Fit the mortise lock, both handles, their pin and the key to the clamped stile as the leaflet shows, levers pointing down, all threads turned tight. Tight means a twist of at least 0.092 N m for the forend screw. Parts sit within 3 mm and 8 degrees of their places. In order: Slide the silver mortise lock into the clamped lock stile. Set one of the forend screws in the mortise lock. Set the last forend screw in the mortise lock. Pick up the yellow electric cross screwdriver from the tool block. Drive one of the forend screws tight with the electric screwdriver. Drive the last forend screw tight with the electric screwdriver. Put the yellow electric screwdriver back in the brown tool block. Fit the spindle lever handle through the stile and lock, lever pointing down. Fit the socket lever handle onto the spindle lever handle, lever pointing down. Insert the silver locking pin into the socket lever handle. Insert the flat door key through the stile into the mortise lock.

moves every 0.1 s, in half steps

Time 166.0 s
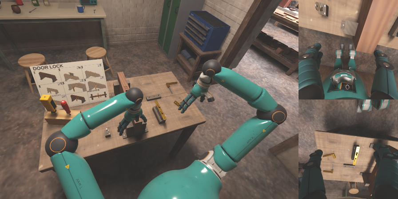C548 R574644366500600501414500448126t500425646i512574647m488574647e637607331 L499670346500600501585500552126t500575645i512426647m488426647e443624296

hold
R500496500 L500496500
R500486498e498478488 L500484500e499498504
R500472498502500500500e496458477 L500470498e501492504
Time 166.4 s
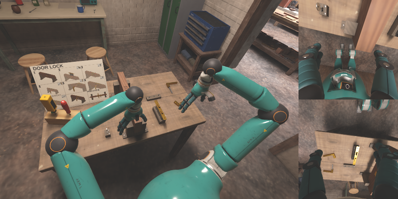C548 R574642366500600501414500448126t500425646i512574647m488574647e636605330 L499667346500600501585500552126t500575645i512426647m488426647e443624297

R500458498e494446475 L500460498502500500500e502480502
R502450498e492442474 L500450500e506472501
R502444498e490438474 L502444500e508464499
R500452498502500500500e493442479 L502452500e507462497
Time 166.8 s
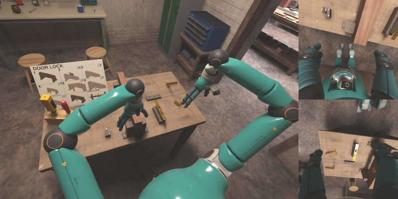C548 R575630366499600502414501448126t500425646i512574647m488574647e634593324 L499656345500600501585499552126t500575645i512426647m488426647e444618297

R500458500e495444481 L500458498502500502500e507460495
R500458500e495444481 L500456498e507458493
R500454498500500502500e495442481 L500454498e508456491
R500454498e495442481 L500454500e508456489
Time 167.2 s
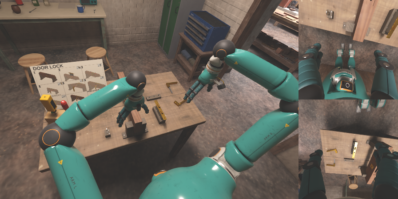C548 R575621365499600502414500448126t500425646i512574647m488574647e633580320 L499646345499600502585500552126t500575645i512426647m488426647e446609295

R502456498502500500500e493440479 L500456500e510454488
R502458498e493440479 L500458500e510456488
R500456498e493442483 L500456498502500500500e513454484
R500456500e496446487 L502456498e515454482
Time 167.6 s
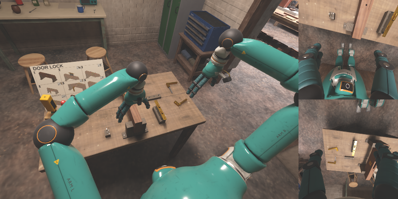C548 R575611365499600503414501448126t500425646i512574647m488574647e631567316 L499636345499600503585500552126t500575645i512426647m488426647e448599292

R500460500e497450493 L502460500e517458483
R500466502e499454496 L500466502e520460479
R497472504e496458499 L500472502498500500500e524462478
R497484506498500500500e492464501 L497486504496500497500e526472478
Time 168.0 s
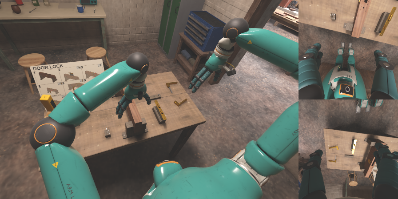C548 R575604365499600503414500448126t500425646i512574647m488574647e631557315 L499629345499600502585500552126t500575645i512426647m488426647e453590288

R496500510496500499500e490482509 L497502506496500497500e516494489
R497508508e492498511 L497510506
Re498506510
R500494500502500500500
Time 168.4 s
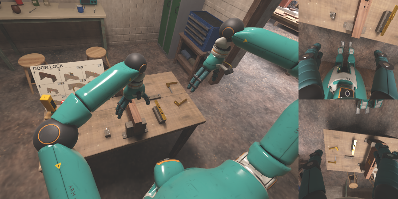C548 R574605367500600501414500448126t500425646i512574647m488574647e629555316 L498631346500600500585500552126t500575645i512426647m488426647e455590287

L503488496502500500500
E500522
hold
hold
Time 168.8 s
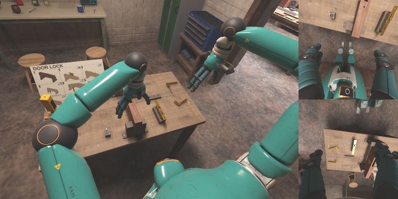C548 R574605366500600501414500448126t500425646i512574647m488574647e629555316 L499631346500600501585500552126t500575645i512426647m488426647e455590287

hold
hold
hold
hold
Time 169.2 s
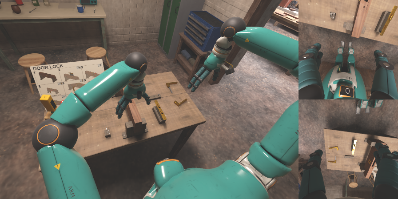C548 R574605366500600501414500448126t500425646i512574647m488574647e629555316 L499630345500600501585500552126t500575645i512426647m488426647e455590287

R500500500 E510511
E533534
E560562
E576579
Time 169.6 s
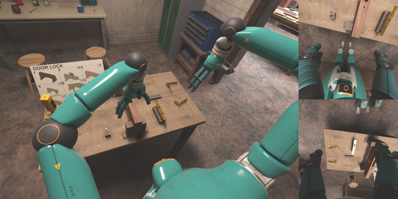C548 R574605366500600501414500448126t500425646i512574647m488574647e629555316 L499630346500600501585500552126t500575645i512426647m488426647e455590287

E572576
E549552
L500498500
hold
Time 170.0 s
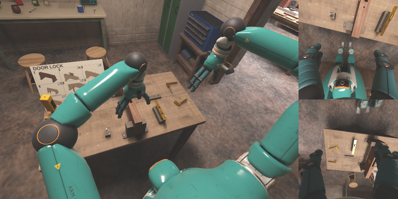C548 R574605366500600501414500448126t500425646i512574647m488574647e629555316 L499630346500600501585500552126t500575645i512426647m488426647e455590287

hold
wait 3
B501500500
B507500497
B518500492
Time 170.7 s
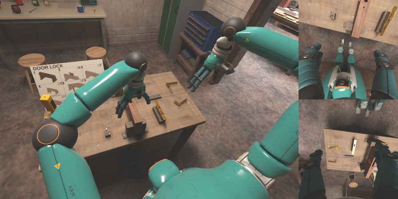C548 R574604366500600501414500449126t500425646i512574647m488574647e629555317 L499630346500600501585500552126t500575645i512426647m488426647e454590288

B532500486
B545500481
B554499478
B560499475
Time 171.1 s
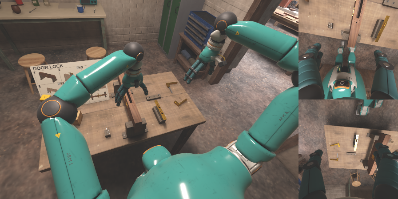C548 R571605381500600501412500453126t500425646i512574647m488574647e623555328 L495630364500600501588500547126t500575645i512426647m488426647e448590308

B562499474
B562499474
B559499475
B552499478
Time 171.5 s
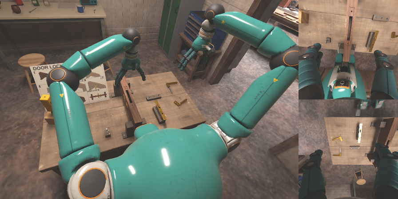C548 R568605402500600501408500460126t500425646i512574647m488574647e616555345 L491630392500600501591500541126t500575645i512426647m488426647e440589339

B543499482
B530500487
B517500492
hold
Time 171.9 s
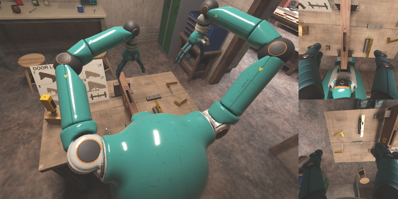C548 R568605414500600501407500464126t500425646i512574647m488574647e613555354 L490630407500600500593500537126t500575645i512426647m488426647e437589356

hold
hold
hold
hold
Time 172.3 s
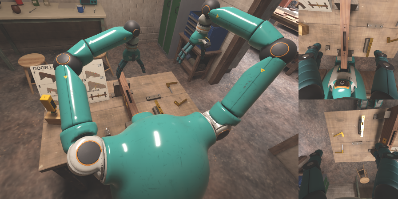C548 R568604413500600501407500464126t500425646i512574647m488574647e613555354 L491630406500600501593500537126t500575645i512426647m488426647e437589356

hold
hold
hold
hold
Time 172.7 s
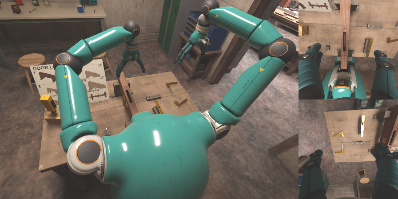C548 R568605413500600501407500464126t500425646i512574647m488574647e613555354 L490630406500600501593500537126t500575645i512426647m488426647e437589356

hold
hold
R497500501500502504500
R493498502503504510500
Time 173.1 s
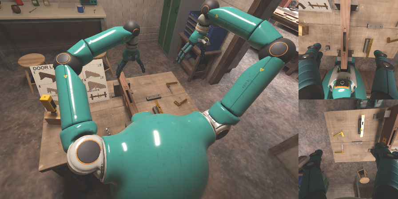C548 R568605414499600501406499465126t500425646i512574647m488574647e614555354 L490630406500600501593500537126t500575645i512426647m488426647e437589356

R486498503504506519500e513504494
R478496507505508527500e518506492
R472492511504510536500e527510491
R465484514505514543500e533514491
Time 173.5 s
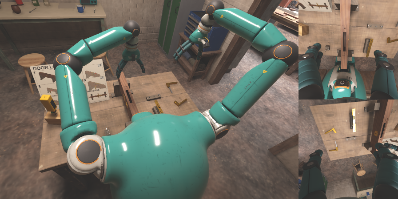C548 R563604415480598504406482470126t500425646i512574647m488574647e618557353 L490630406500600501593500537126t500575645i512426647m488426647e437589356

R459476517506518552500e538518489
R457468522503522559500e543524488
R458452527502526567500e548530491
R460440532500530573500e550536491
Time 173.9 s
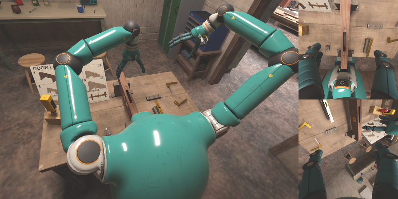C548 R552596420442581513419444484126t500425646i512574647m488574647e626561351 L490630406500600501593500537126t500575645i512426647m488426647e437589356

R467428537497534576500e551540496
R479422543491536580500e549546499
R492410550485538584500e549548501
R508420559479538584500e543552510
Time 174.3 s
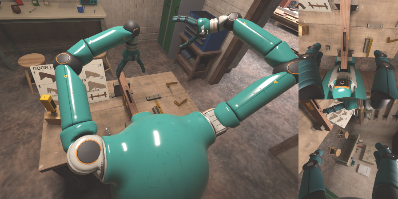C548 R546578429412538528462408507126t500425646i512574647m488574647e637570350 L490630406500600501593500537126t500575645i512426647m488426647e436590356

R522424566473538584500e540554513
R536440574464540583500e535558520
R543458578459538581500e531560525
R545482579454536577500
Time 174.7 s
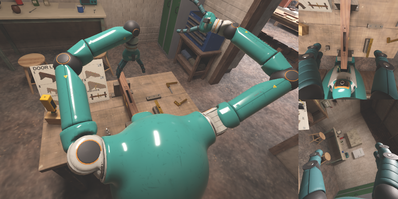C548 R553563444414494550526410534126t500425646i512574647m488574647e644582354 L490630406500600501593500537126t500575645i512426647m488426647e437589356

R543510578448534570500
R536536575442530564500
R523556569441526555500
R510572557440524546500e498542540
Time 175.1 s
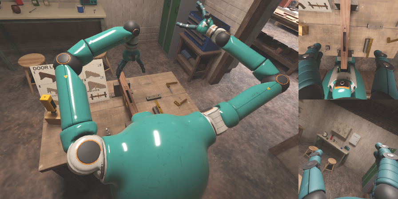C548 R561569461434484573570452553126t500425646i512574647m488574647e646593362 L490630406500600501593500537126t500575645i512426647m488426647e437589356

R494582545440520539500e491532540
R484588530443516532500e490530537
R477588517446514524500e488530536
R472588506449510517500e487524534
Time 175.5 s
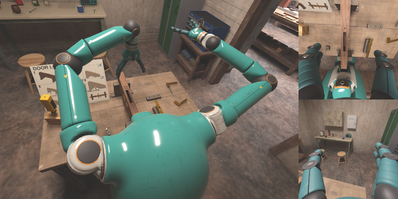C548 R558585468444501583583491556126t500425646i512574647m488574647e644600370 L490630406500600501593500537126t500575645i512426647m488426647e437589356

R470584499455506513500e487520529
R471564491462506509500e487510523
R475558488468504505500e488510521
R479542488476502502500e490504515
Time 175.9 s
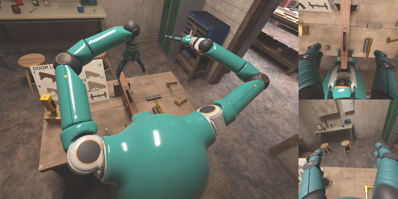C548 R552602467447523582585515550126t500425646i512574647m488574647e642603375 L490630406500600501593500537126t500575645i512426647m488426647e437590356

R486530492483502500500
R493514495491500501500
R498506499
R500500500
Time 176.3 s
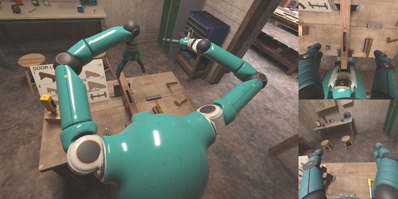C548 R550607465448532579585521548126t500425646i512574647m488574647e641604377 L490630406500600501593500537126t500575645i512426647m488426647e437589356

hold
hold
R496518481491500495500t500506500i500494500m500494500
R493540463483500489500t500512500i500488500m500488500
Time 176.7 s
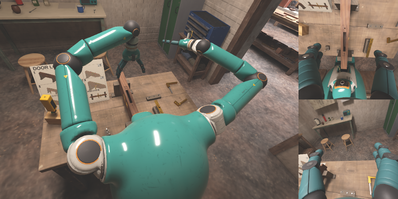C548 R549610463449536578586520547124t500429646i512570647m488570647e641604377 L490630406500600501593500537126t500575645i512426647m488426647e437589356

R490560447474500484500t500511500i500489500m500489500
R486574435467500479500t500509499i500489499m500489499
R484582430465500478500t500507500i500489500m500489500
R482584429464500478500t500506500i500489500m500489500
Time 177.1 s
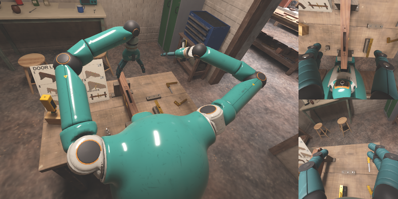C548 R547627449456560567589517542097t500441646i512555647m488555647e640604377 L490630406500600501593500537126t500575645i512426647m488426647e437589356

R483584427464500478500t500506500i500488500m500488500
R483584427464498478500t500507500i500489500m500489500
R484584430464498478500t500507500i500489500m500489500
R484584430464500478500t500508500i500488500m500488500e466520539
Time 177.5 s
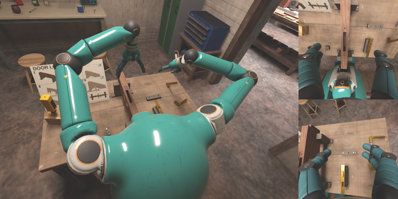C548 R544646433468582548591513539076t500449646i512542647m488542647e636608384 L490630406500600501593500537126t500575645i512426647m488426647e437589356

R484584428464500478500t500509500i500488500m500488500e459520540
R483586427462500477500t500509500i500488500m500488500
R484586430464500478500t500509500i500488500m500488500
R484586430464500478500t500510500i500495500m500495500
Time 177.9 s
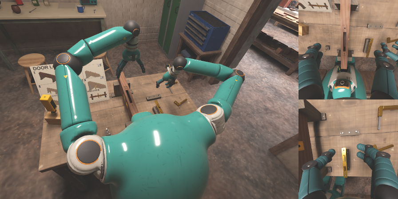C548 R542662419482594528593507536054t500458646i512529647m488529647e627614392 L490630406500600501593500537126t500575645i512426647m488426647e437589356

R484584430464500478500t500512500i500494500m500494500
R484580434467500479500t500512500
R488566446473498481500t500502500i500498500m500498500
R491546460480500486500t500507498i500493498m500493498
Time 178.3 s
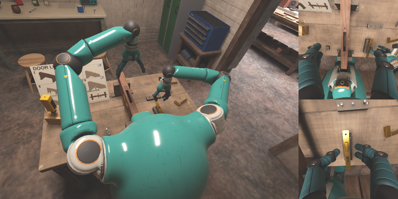C548 R539680404499600503593500536037t500470646i512524647m488524647e616624399 L490630406500600501593500537126t500575645i512426647m488426647e437589356

R495524479489500494500t500505500i500499500m500499500
Rt500507499i500496499m500496499
R500500500t500512497i500493498m500493498
R500500500t500501500i500502500m500502500
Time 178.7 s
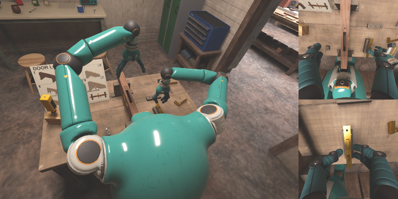C548 R539682402500600500593500536020t500480644i512518645m488518645e614626400 L490630406500600501593500537126t500575645i512426647m488426647e437589356

R500504500i500504501m500504501
R500518500
R499532497500498500500
R499534497
